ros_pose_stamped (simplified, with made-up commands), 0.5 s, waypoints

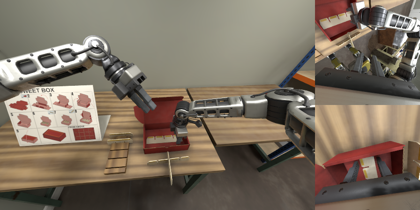R 423 -152 19, 0 0 -100, -100 3 0, 52. L 371 -10 305, -37 -60 -71, -37 -60 70, 24. Base. Head -6 42. Camera 123 -9 536, 74 -8 -67, -11 -99 0
right_pose: {position: {x: 0.4226, y: -0.1517, z: 0.0185}, orientation: {x: 0.696, y: -0.719, z: 0.000, w: 0.000}}
right_gripper: {position: 0.0518}
left_pose: {position: {x: 0.3710, y: -0.0097, z: 0.3046}, orientation: {x: 0.889, y: -0.254, z: -0.105, w: 0.366}}
left_gripper: {position: 0.0242}
base: {forward: 0.0000, left: 0.0000, turn_left: 0.000}
head: {pan: -0.113, tilt: 0.732}

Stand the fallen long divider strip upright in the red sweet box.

right_pose: {position: {x: 0.4224, y: -0.1517, z: 0.0130}, orientation: {x: 0.696, y: -0.718, z: 0.001, w: -0.001}}
right_gripper: {position: 0.0368}
left_pose: {position: {x: 0.3708, y: -0.0094, z: 0.3054}, orientation: {x: 0.890, y: -0.251, z: -0.105, w: 0.365}}
base: {forward: -0.0001, left: 0.0000, turn_left: 0.000}
head: {pan: -0.098, tilt: 0.725}
